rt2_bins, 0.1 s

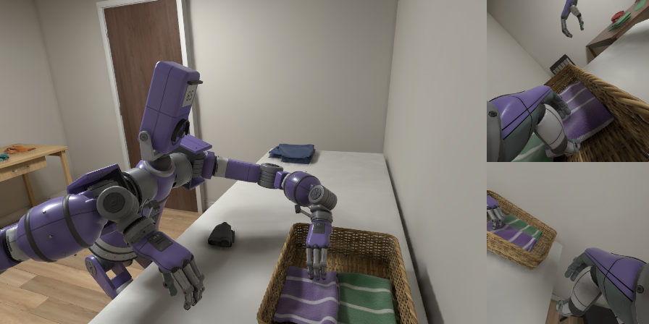R 458 -298 967, 17 0 -99, 99 0 17, 47, tips 15 16 124, 21 77 125, 4 78 125, -12 78 121. L 621 64 828, 13 -25 -96, -15 95 -27, 51, tips 15 -14 124, 21 -80 125, 4 -79 125, -13 -80 122. Base. Camera 825 -654 1393, -49 82 -30, 87 50 -5

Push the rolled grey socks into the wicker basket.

0 128 128 128 128 128 128 129 128 128 128 128 128 128 128 128 128 128 128 128 128 129 128 128 128 128 121 128 128 128 128 128 128 128 128 128 128 128 128 128 128 128
